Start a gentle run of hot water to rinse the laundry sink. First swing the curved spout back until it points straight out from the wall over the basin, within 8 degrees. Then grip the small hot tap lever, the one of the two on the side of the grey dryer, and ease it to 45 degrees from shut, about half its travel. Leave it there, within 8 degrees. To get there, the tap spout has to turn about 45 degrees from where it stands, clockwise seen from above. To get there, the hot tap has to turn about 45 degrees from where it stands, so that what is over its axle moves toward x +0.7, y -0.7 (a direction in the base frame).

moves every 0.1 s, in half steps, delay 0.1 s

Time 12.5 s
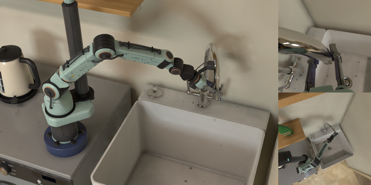C539 R564746549577564504504500400022e468680531

R426500507500544506500
R431500512500540506500
R445500512500532503500
R462500509500522503500
R480500505
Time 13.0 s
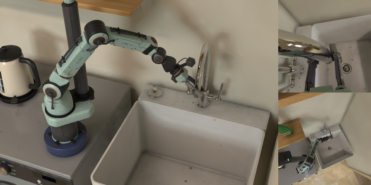C539 R549746551572566480473500404022e464675539

R491500503
hold
hold
hold
R500500500500498500536
hold
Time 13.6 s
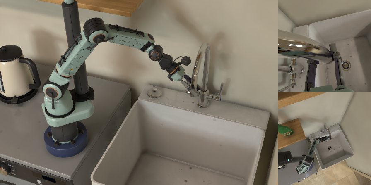C539 R547746551571566478470500405022e464675540

hold
hold
hold
hold
R491500503
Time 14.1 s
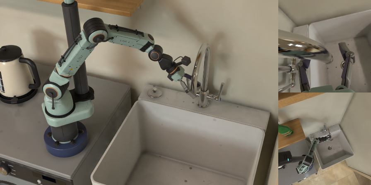C539 R547746551571566478470500404058e464675540

R479500507
R457500514500496500500
R436500520497488500500
R429502527497476500500
R436506534496464499500
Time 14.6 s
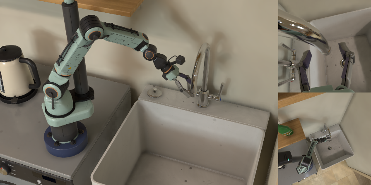C539 R541746553572566480473500404058e459672540

R454514545496458499500
R471522556496456499500
R485530568496456499497
R497538578496454499500e538520488
R507544588496454499494
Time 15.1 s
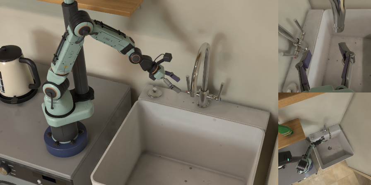C539 R531749564576565500503497400058e453669540

R516548591496454499500
R523550592496454499497
R528552590494454500500
R533550585496456499500
R534550578496456499500
